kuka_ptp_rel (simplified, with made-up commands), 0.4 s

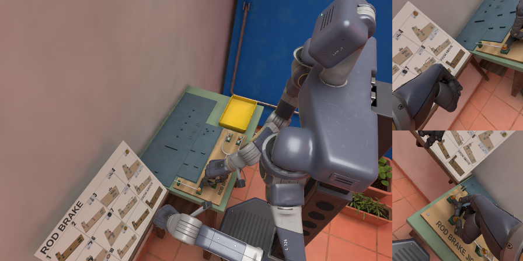R joints -10 9 -65 102 -25 -84 57, 289 108 28, 3 1 -100, 95 30 3, 0, tips 12 36 107, 24 54 109, 6 45 70, -10 42 62, -21 40 56. L joints -66 -50 76 111 66 -60 -29, 362 338 66, -1 0 -100, -90 43 1, 0, tips 21 -44 80, 18 -47 124, 6 -44 74, -10 -40 66, -22 -39 60. Torso joints 658. Base. Camera 138 635 1005, 26 -59 -76, -92 -39 0

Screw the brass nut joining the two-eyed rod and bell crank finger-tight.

R: PTP_REL {A1 0.04, A2 -0.08, A3 -0.02, A4 0.06, A5 -0.07, A6 0.01, A7 -0.03}
R: SET_thumb({thumb_x 4.1, thumb_y -0.2, thumb_z -0.7})
R: SET_index({index_x -2.4, index_y 0.8, index_z -0.1})
L: PTP_REL {A1 0.07, A2 -0.01, A3 -0.04, A4 0.08, A5 -0.03, A6 0.00, A7 0.02}
